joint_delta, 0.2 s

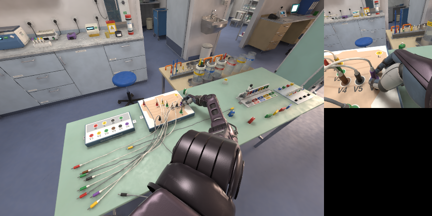R joints -17 43 54 54 93 -55 -14, 295 -625 898, 59 43 -68, 59 -81 0, 7, tips 15 25 104, 14 53 106, 5 38 52, -8 37 47, -19 35 42. Torso joints 762. Base. Head -56 48. Camera 93 -70 1482, 37 -56 -74, -83 -55 0

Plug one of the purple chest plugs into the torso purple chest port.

R494501499510496502510499t499501500i499501499m500498506r500498503l500499503 B500500500
